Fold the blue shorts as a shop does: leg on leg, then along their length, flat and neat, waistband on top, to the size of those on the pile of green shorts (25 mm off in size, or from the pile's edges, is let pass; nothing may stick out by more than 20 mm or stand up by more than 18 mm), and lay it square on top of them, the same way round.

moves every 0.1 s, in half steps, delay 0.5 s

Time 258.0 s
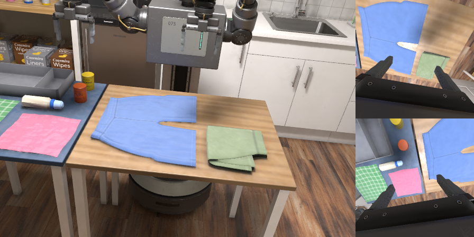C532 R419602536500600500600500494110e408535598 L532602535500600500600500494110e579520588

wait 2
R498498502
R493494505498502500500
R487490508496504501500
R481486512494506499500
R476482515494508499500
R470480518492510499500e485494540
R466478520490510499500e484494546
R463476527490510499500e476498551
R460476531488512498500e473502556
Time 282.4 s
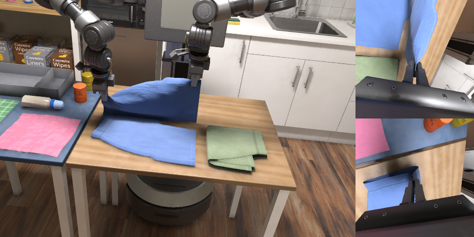C532 R445657530502594534506466594005e401560537 L530631526502594534506466594008e586544514

B507500500
B506500500
B505500500
B504500500
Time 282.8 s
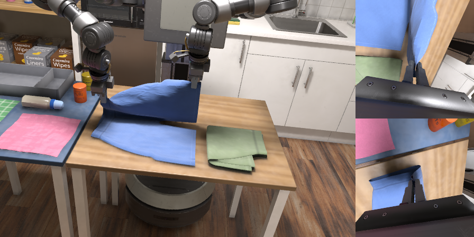C532 R445657526502594534506466594005e401560533 L530631522502594534506466594008e586544510

B504500500
hold
B502500500
hold
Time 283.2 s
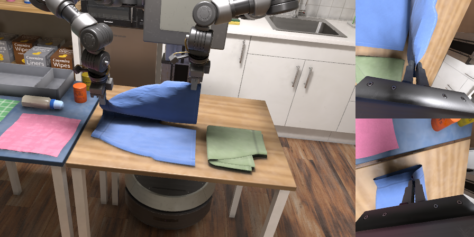C532 R445657523502594534506466594005e401560531 L530631519502594534506466594008e586544507

hold
hold
hold
hold
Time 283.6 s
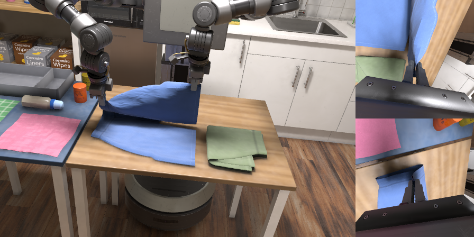C532 R445657522502594534506466594005e401560529 L530631517502594534506466594008e586544506

hold
hold
hold
hold
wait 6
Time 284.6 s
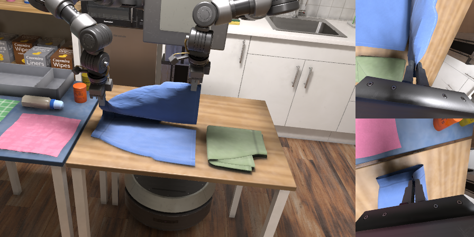C532 R445657522502594534506466594005e401560529 L530631517502594534506466594008e586544506

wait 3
R499500496502500500500 L501504492
R499502490 L500510482
R500504486504500499500 L499514476502500500500
R500504484504500499500 L498516472
R498504482504500499500 L500518470
R498504482504500501500 L500520468
R499506480506500501500 L499524464502500500500
R499508478506500499500 L499528460
R499510476508500499500 L499530458502500500500
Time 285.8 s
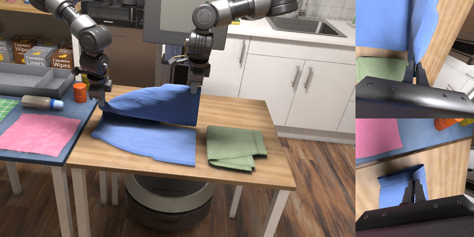C532 R445657520503593536506464593005e403561528 L530633514502594535506465594008e584545505

R497510474508500501500 L496534456502500500500
R497512474508500501500 L496540454
R499512474506500499500 L498542454
R499516476506500499500 L498546454
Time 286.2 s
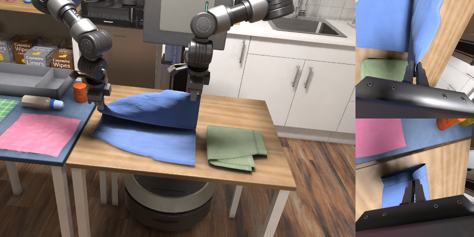C532 R445659516502592539506461592005e406562525 L529638506503593536506464593008e580549505

R499516476506500499500 L496548456
R499518476508500501500 L497550458
R499518478508500501500 L499550460
R500518482506500499500 L499548464
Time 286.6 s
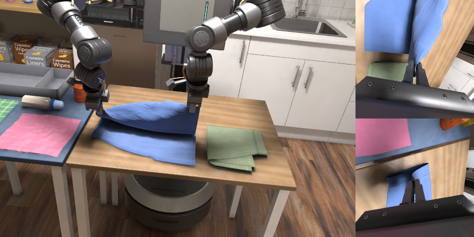C532 R444661510503590544506455589005e413565521 L529646497503593537506462592008e573554504

R498516482506500499500 L498544466498500500500
R498516486 L496540470496500501500
R498516486504500501500 L496538472494500501500
R498516488504500501500 L499534476492500501500
